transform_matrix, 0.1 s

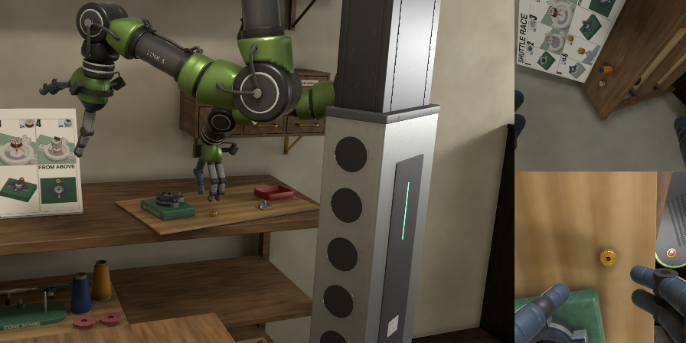R 437 -137 76, 0 0 -100, -95 32 0, 54, tips 0 -36 145, 12 35 147, -12 35 147. L 451 300 310, 77 0 -64, -64 0 -77, 126, tips 0 75 145, 12 -74 147, -12 -74 147. Base. Camera -605 1053 512, 58 -78 -23, -80 -60 5
right matrix: -0.323 -0.946 -0.001 0.437 -0.946 0.323 0.003 -0.137 -0.003 0.002 -1.000 0.076; gripper: 0.054; thumb: 0.000 -0.036 0.145; index: 0.012 0.035 0.147; middle: -0.012 0.035 0.147
left matrix: 0.000 -0.643 0.766 0.451 -1.000 0.000 -0.001 0.300 0.001 -0.766 -0.643 0.310; gripper: 0.126; thumb: 0.000 0.075 0.145; index: 0.012 -0.074 0.147; middle: -0.012 -0.074 0.147
base: 0.000 0.000 0.000

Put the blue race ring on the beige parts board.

right matrix: -0.629 -0.778 -0.004 0.481 -0.778 0.629 0.000 -0.110 0.002 0.003 -1.000 0.105; thumb: 0.000 -0.037 0.145; middle: -0.012 0.035 0.146
left matrix: 0.000 -0.644 0.765 0.451 -1.000 -0.001 -0.001 0.300 0.001 -0.765 -0.644 0.310
